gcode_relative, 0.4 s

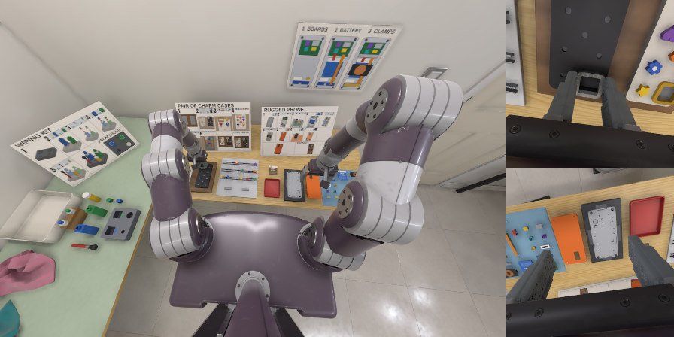R 336 -241 1050, 0 0 -100, 0 100 0, 94. L 485 329 853, 1 0 -100, 1 100 0, 34. Base. Camera 8 4 1706, 48 3 -88, 6 -100 0

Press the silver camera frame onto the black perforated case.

T2 G91 G1 X-0.8 Y0.2 Z-11.2 A0.2 B-0.1 C-0.5 S1.3
